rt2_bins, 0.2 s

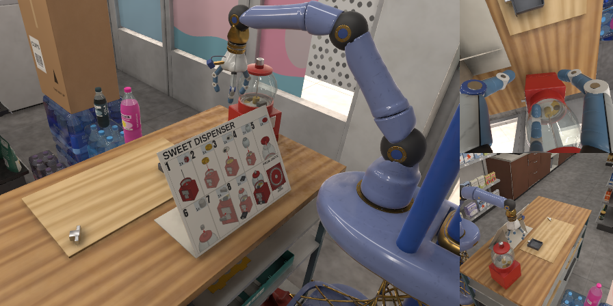R 621 71 258, 9 1 -100, 70 -72 5, 80, tips 0 -48 146, 42 24 146, -42 24 146. Base. Camera -113 915 766, 54 -63 -56, -74 -67 5

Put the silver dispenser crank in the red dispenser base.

0 127 143 109 125 129 174 111 128 128 128 128 128 128 128 128 128 128 128 128
